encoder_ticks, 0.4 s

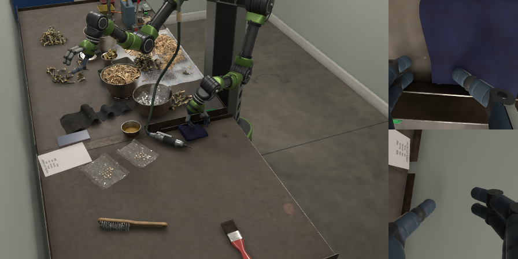R joints 14 52 83 0 -108 0, 827 -409 355, 89 -22 -39, 38 -9 92, 45, tips 0 -32 145, 12 31 146, -12 31 146. L joints -9 16 98 23 -80 147, 597 98 24, 0 0 -100, 71 -71 0, 51, tips 0 8 145, 12 -61 146, -12 -60 146. Torso joints 511. Camera 2031 684 1286, -71 -29 -64, -40 92 2
2209,2643,2990,2047,819,2046,45,0,-32,145,12,31,146,-12,31,146,1947,2233,3160,2305,1133,3719,51,0,8,145,12,-61,146,-12,-60,146,511

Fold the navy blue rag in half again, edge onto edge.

2208,2644,2989,2047,820,2046,46,0,-32,145,12,31,147,-12,31,147,1966,2231,3156,2317,1129,3701,52,0,9,146,12,-61,147,-12,-60,146,511
